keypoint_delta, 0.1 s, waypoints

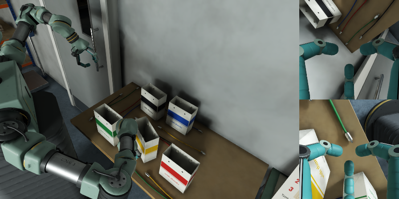R -60 876 506, 0 100 0, -98 0 18, 25, tips 0 -21 133, 18 10 133, -18 10 133. L -277 585 914, 52 86 0, -75 45 -49, 40, tips 0 28 133, 25 -14 133, -25 -14 133. Base. Camera 1801, 4 68 73, 100 -6 0

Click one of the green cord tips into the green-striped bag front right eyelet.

R502508500496500501504500499t500500500i500500500m500500500 L499500500503497501497501496t500500499i500500500m500500500 B500500500
